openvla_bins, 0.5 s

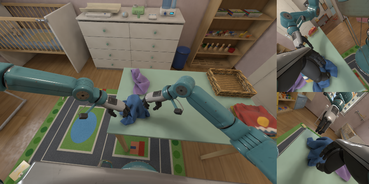R 69 84 565, 0 61 79, -95 -25 19, 21, tips 15 30 123, 21 65 124, 4 65 125. L -96 118 538, 0 62 79, -100 4 -3, 30, tips 15 -24 124, 21 -69 125, 4 -69 125. Base. Camera 1375, 0 -61 -79

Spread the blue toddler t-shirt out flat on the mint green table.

127 149 157 128 124 122 64 127 120 130 128 133 129 128 131 129 131 151 157 128 136 139 79 128 128 128 128 128 128 128 128 128 128 128 128
